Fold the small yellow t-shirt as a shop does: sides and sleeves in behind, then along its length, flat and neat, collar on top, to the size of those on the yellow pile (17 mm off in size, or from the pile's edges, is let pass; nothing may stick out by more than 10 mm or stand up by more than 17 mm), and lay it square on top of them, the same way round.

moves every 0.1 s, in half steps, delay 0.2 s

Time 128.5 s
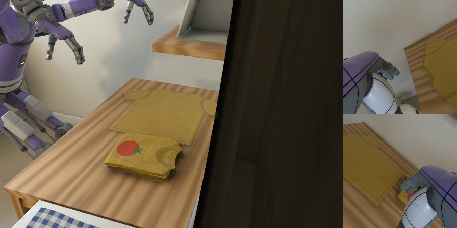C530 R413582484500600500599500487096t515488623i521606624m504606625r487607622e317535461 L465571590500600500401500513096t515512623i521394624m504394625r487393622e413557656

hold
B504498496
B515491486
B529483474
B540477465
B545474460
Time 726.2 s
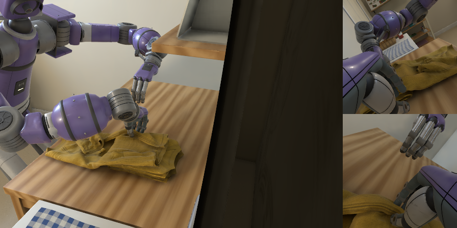C530 R473635452496598519532484593008t515534625i521558626m504557626r487555622e401603399 L473621487483595474522530593017t515469624i521438625m504437626r488437622e452584584

R498500494510500497500t500506499i500494499m500493499r501494499
R498500494508500498500t500507499i500493499m500493499
Ri500493499m500493499
R499502498502500499500t499503499r500499500
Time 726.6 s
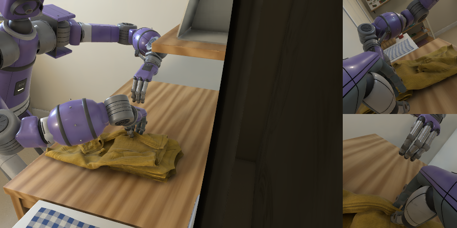C530 R473635451498597526531476592002t516536625i521554626m503552627r488548622e399604398 L473621487483595474522530593017t515469624i521438625m504437626r488437622e452584584

Rt500512496i499493497m501494497
Rt502527490i498486494m502490495
Rt504541481i497480490m502487492
R500502500t505544478i497478489m502486492
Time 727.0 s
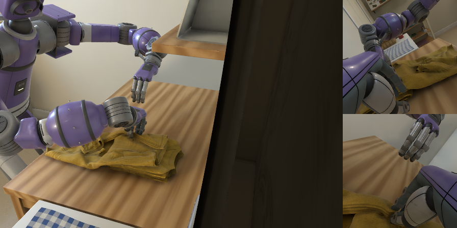C530 R473635451499596527531475592001t515534626i521550625m504550627r488547622e399605398 L473621487483595474522530593017t515469624i521438625m504437626r488437622e452584584

hold
hold
Rt505542478
hold
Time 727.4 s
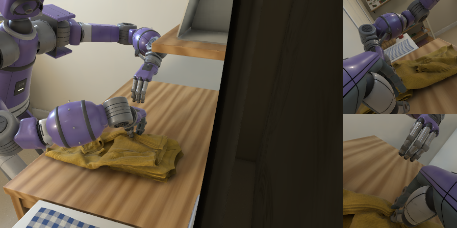C530 R473635451499596527531475592000t516537626i522552626m502549626r488547622e399605398 L473621487483595474522530593017t515469624i521438625m504437626r488437622e452584584

R499502498504500499500 L501500497502498499500
R499502496508500498500t504542477i496475487 L501500496504498499500
R496500493513500496500 L498498494510496497500
R495500491517500495500 L495498491513492494500
R494500489523500493500 L496498487515488493500
R494498489525500492500 L496500487518486492500
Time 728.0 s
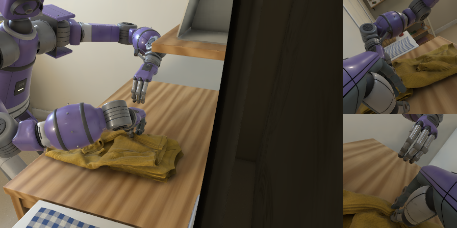C530 R472635450501594534530468590000t516537625i522552626m502549626r488547622e396607397 L473621486485596478519524595017t515469624i521438625m504437626r488437622e453583583

R494498487525500492500 L497500484520486491500
R494498489523500493500 L494500481523486493500
R495500491519500494500 L494498481523486493500
R498500494513500496500 L495500483525486492500
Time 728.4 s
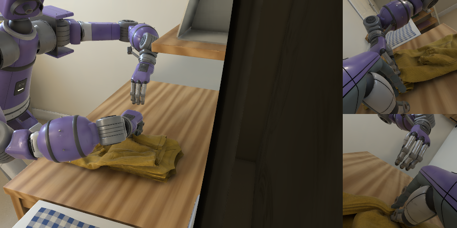C530 R471634448506587550528451582000t516538625i522553626m502549626r488547622e392613397 L473621483492599491511510599017t515469624i521438625m504437626r488437622e456579579

L497500484523486493500e519472460
R500500500t504541478 L497500484522488495500
L498500486520490496500
L496500489516492497500
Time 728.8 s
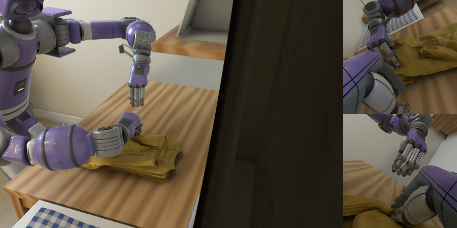C530 R471634447509582556527444578000t516538625i522553626m502549626r488547622e391614398 L472621480497600508500492600017t515469624i521438625m504437626r488437622e460573571

Ri496474487 L497498490512494498500
L498500494508496498500
L499500498504498499500
L499500498
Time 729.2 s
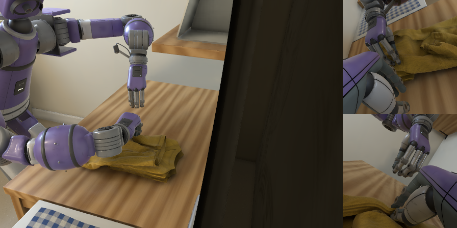C530 R471634448508582556527444578000t516539625i522553626m502549626r488547622e391614398 L472621478498598519494481598017t515469624i521437625m504437626r488437622e462571566

hold
hold
R501496504
R501492508502500499500
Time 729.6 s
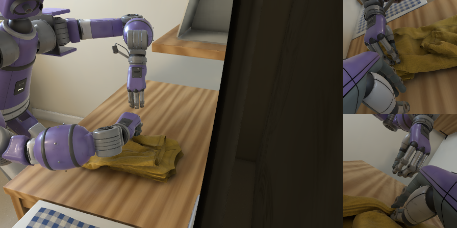C530 R471634448508582556527444578000t516539625i522553627m502549626r488547622e391614398 L472621478499598520494480598017t515469624i521437625m504437626r488437622e462571565

R502488514
R504488518502500499500
R505488522
R503488522502500499500
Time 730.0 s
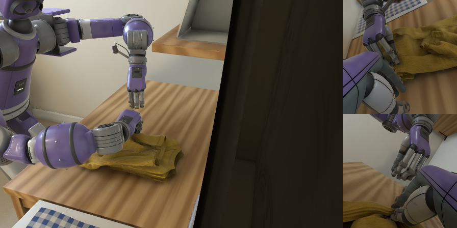C530 R472632450509582557527443578000t516539625i522553627m502548626r488547622e392614398 L472621478499598520494480598017t515469624i521437625m504437626r488437622e462571565

R504490524
R506496525
R505496528
R504496526
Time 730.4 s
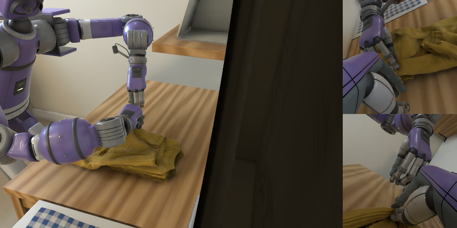C530 R472630456509581558527442577000t516539625i522553627m502548626r488547622e393615400 L471621478499598520494480598017t515469624i521437625m504437626r488437622e462571565

R503498522e504498501
R503498516
hold
R501498502
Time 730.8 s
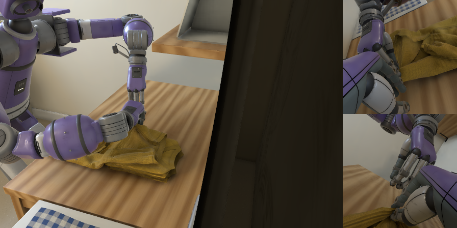C530 R473630460509581558527442577000t516539625i522553627m502548626r488547622e394614401 L472621478499598520494480598017t515469624i521437625m504437626r488437622e462571565

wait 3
R499504496498500501500
R500506494496500501500
R499510490492500502500
R498514486490500503500
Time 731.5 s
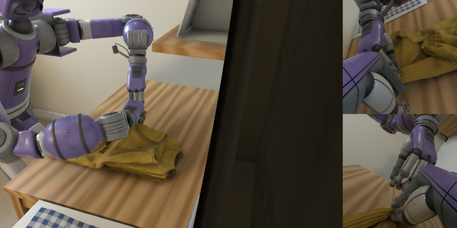C530 R473630460509582557527443578000t516539625i522553627m502548626r488547622e394614400 L472621478499598520494480598017t515469624i521437625m504437626r488437622e462571565

R499514484490500503500
R499514484490500503500
R498512488490500503500
R499508492
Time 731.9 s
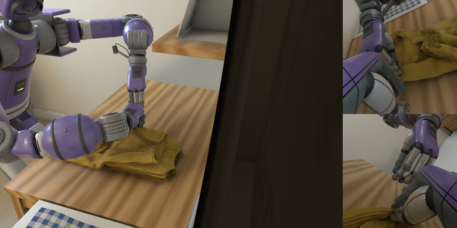C530 R473633457507585552528449581000t516539625i522553627m502548626r488547622e394613399 L472621478499598520494480598017t515469624i521437625m504437626r488437622e462571565

R499504496498500501500
hold
hold
hold
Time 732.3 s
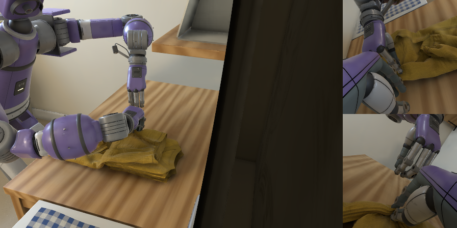C530 R472634455506587549528452583000t516539625i522553627m502548626r488547622e394612399 L472621478499598520494480598017t515469624i521437625m504437626r488437622e462571565

Rt503536481i497477489m503490494r500502500 Lt500505500i500495500m500495500r500495500
Rt501517492i498492496m502501498r499510501 Lt500507500i500493500m500494500r500494500
Rt499494499i499511500m501517502r499518501
Rt499485500i500516500m501516500r500520500
Rt499482500i500519499m502515499r501513500 Lr500499500
Rt499487500i500510499m502510498r501508499
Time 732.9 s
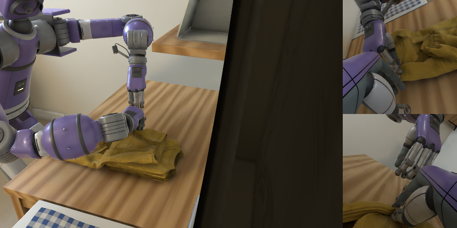C530 R472634455506587549528452583004t516539624i521558626m503557627r487559622e394612399 L472621478499598520494480598029t515475624i521431625m504431626r488431622e462571565

Rt500496500i500502499m501506499
Rt500498500m500502500
R499500498494500502500i500498500
R499500498487500504500t500498500
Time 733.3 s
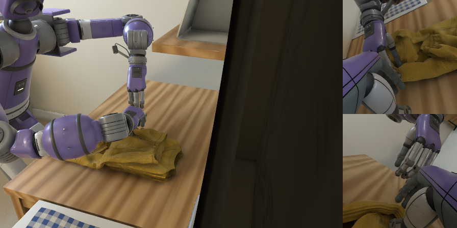C530 R472634455506587549528452583031t515525624i521571625m504570625r488570621e394612399 L472621478499598520494480598030t515476624i521431626m504431626r488430622e462571565

R499500498483500505500
R499500498483500505500
R499498498483500505500t500499501
R499500498485500505500
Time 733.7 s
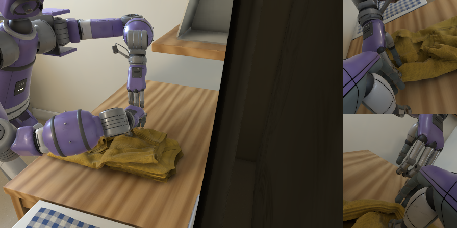C530 R472634455503592540530461587031t515524624i521569625m504569625r488570621e396609398 L472621478499598520494480598030t515476624i521431626m504431626r488430622e462571565

R499500496489500504500t500501500
R499500496490500503500
R499494496494500502500
R499488496496500501500
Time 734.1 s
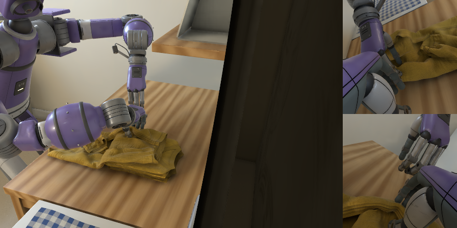C530 R472635454500595530531471591031t515524624i521569625m504569625r488570621e398606398 L472621478499598520494480598030t515476624i521431626m504431626r488430622e462571565

R498480492497500499500
R497472490496502495500
R496468489496502495500
R496468487497500497500e495478485
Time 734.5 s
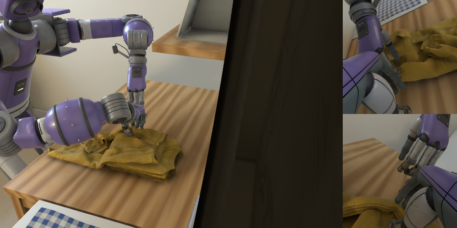C530 R472631452500596527531474591030t515525624i521569625m504569625r488570621e397604396 L472621478499598520494480598030t515476624i521431626m504431626r488430622e462571565

R493474483497502497500
R490480482496504499500
R483484480494504502500
R476484478494506500500
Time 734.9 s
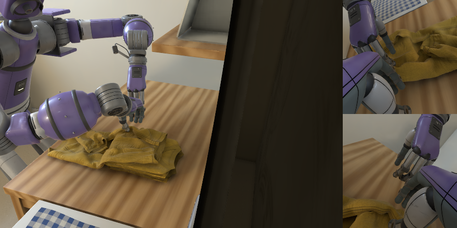C530 R470625449504597524532476592030t515525624i521569625m504569625r488570621e395600393 L472621478499598520494480598030t515476624i521431626m504431626r488430622e462571565

R469486474492510501500
R463486470490514503500 L501500497
R459486469490516503500 L505498496
R454486468489516504500 L506496494499498498500
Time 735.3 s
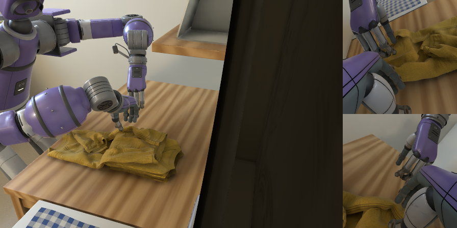C530 R465622443504598518538481591030t515525624i521569625m504569625r488570621e388598387 L472621478499598520494480598030t515476624i521431626m504431626r488430622e462571565

R449486464489518506500 L510496491
R446486463489520506500 L511496488499498496500
R444488463487520506500 L513496487499498496500
R442490464488520508500 L513494487499496496500
